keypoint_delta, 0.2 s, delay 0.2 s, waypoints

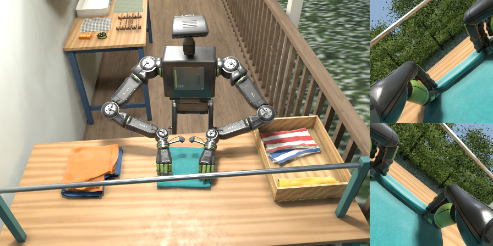R -116 1287 1058, 5 80 -60, 12 -60 -79, 0, tips 16 34 124, 20 50 125, 3 48 125, -13 52 122, -28 52 110. L 45 1287 1049, -13 80 -59, 20 60 77, 3, tips 17 -33 125, 21 -50 125, 4 -51 125, -13 -52 122, -28 -53 110. Base. Camera 2119, -2 66 75, 100 3 0

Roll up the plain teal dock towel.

R499489491498534565506510503t499489500i502522500m500522501r500518499l500519500 L501489491509533562495511506t497510500i499479500m500481500r500482500l500481500 B500500500
